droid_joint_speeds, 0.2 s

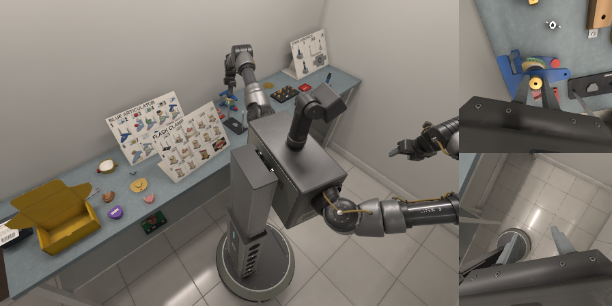R joints 122 34 -96 112 -68 18 -59, 518 -135 354, 23 34 -91, 82 -57 0, 62. L joints -29 114 -60 63 2 47 -85, 194 861 123, 0 0 -100, -13 -99 0, 24. Torso joints 777. Base. Camera -388 -414 1102, 27 59 -76, 91 -41 0

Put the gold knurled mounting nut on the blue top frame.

[0.00, 0.00, 0.00, 0.00, 0.00, 0.00, 0.00, 0.44, -0.28, 0.05, -0.15, -0.03, 0.64, -0.04, -1.16, 1.00, 0.000, 0.000, 0.000, 0.00]
